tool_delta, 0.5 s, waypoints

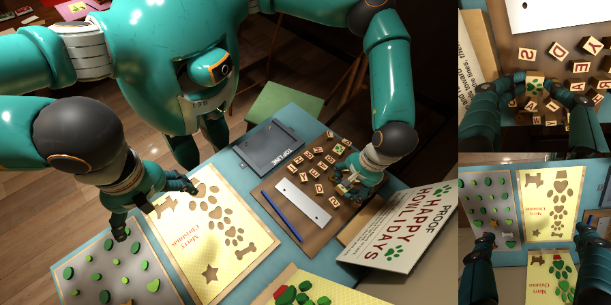R -145 399 126, 0 100 0, 78 0 63, 126, tips 0 -75 146, 12 74 147, -12 74 147. L 320 597 252, 0 100 0, -54 0 84, 26, tips 0 22 145, 12 -21 146, -12 -21 146. Base. Camera 664, -2 85 53, 100 3 0

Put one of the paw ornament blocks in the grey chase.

R500500500 L521539482500500434486t500494498i500504499m500504499 B499500500
